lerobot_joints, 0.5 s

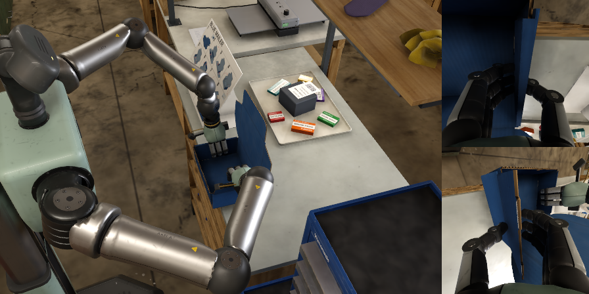R joints 77 45 -88 100 -49 9 62, 558 -52 135, 9 64 -76, 10 76 65, 23, tips 0 -22 144, 23 18 146, 0 19 146, -23 18 146. L joints 96 30 -123 89 -54 0 48, 595 195 35, 14 -3 -99, 19 98 -1, 4, tips 0 15 143, 23 -9 144, 0 -7 144, -23 -5 144. Torso joints 810. Base. Camera 157 -859 1225, 27 64 -72, 92 -40 -1
{"right_j1.pos": 77.3, "right_j2.pos": 44.5, "right_j3.pos": -87.6, "right_j4.pos": 99.7, "right_j5.pos": -49.5, "right_j6.pos": 9.3, "right_j7.pos": 62.1, "right_grip.pos": 18, "right_thumb_x.pos": 0.0, "right_thumb_y.pos": -22.4, "right_thumb_z.pos": 143.8, "right_index_x.pos": 23.0, "right_index_y.pos": 18.1, "right_index_z.pos": 145.8, "right_middle_x.pos": 0.0, "right_middle_y.pos": 18.6, "right_middle_z.pos": 145.6, "right_ring_x.pos": -23.0, "right_ring_y.pos": 18.1, "right_ring_z.pos": 145.8, "left_j1.pos": 96.3, "left_j2.pos": 30.5, "left_j3.pos": -123.5, "left_j4.pos": 89.1, "left_j5.pos": -53.8, "left_j6.pos": -0.1, "left_j7.pos": 48.1, "left_grip.pos": 3, "left_thumb_x.pos": 0.0, "left_thumb_y.pos": 15.0, "left_thumb_z.pos": 143.4, "left_index_x.pos": 23.0, "left_index_y.pos": -8.6, "left_index_z.pos": 143.6, "left_middle_x.pos": 0.0, "left_middle_y.pos": -6.6, "left_middle_z.pos": 143.5, "left_ring_x.pos": -23.0, "left_ring_y.pos": -4.9, "left_ring_z.pos": 143.8, "t1.pos": 809.5, "forward.pos": 0.0, "left.pos": 0.0, "turn_left.pos": 0.0}

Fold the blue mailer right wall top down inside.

{"right_j1.pos": 78.6, "right_j2.pos": 46.8, "right_j3.pos": -86.6, "right_j4.pos": 101.1, "right_j5.pos": -51.2, "right_j6.pos": 11.0, "right_j7.pos": 62.4, "right_grip.pos": 21, "right_thumb_x.pos": 0.0, "right_thumb_y.pos": -23.0, "right_thumb_z.pos": 145.0, "right_index_x.pos": 23.0, "right_index_y.pos": 21.3, "right_index_z.pos": 146.8, "right_middle_x.pos": 0.0, "right_middle_y.pos": 21.6, "right_middle_z.pos": 146.6, "right_ring_x.pos": -23.0, "right_ring_y.pos": 21.3, "right_ring_z.pos": 146.8, "left_j1.pos": 95.5, "left_j2.pos": 30.2, "left_j3.pos": -123.6, "left_j4.pos": 88.5, "left_j5.pos": -53.4, "left_j6.pos": 0.1, "left_j7.pos": 47.9, "left_grip.pos": 0, "left_thumb_x.pos": 0.0, "left_thumb_y.pos": -5.2, "left_thumb_z.pos": 133.6, "left_index_x.pos": 23.0, "left_index_y.pos": -2.8, "left_index_z.pos": 140.8, "left_middle_x.pos": 0.0, "left_middle_y.pos": 1.0, "left_middle_z.pos": 140.8, "left_ring_x.pos": -23.0, "left_ring_y.pos": 4.6, "left_ring_z.pos": 140.0, "t1.pos": 809.1, "forward.pos": 0.0, "left.pos": 0.0, "turn_left.pos": 0.0}
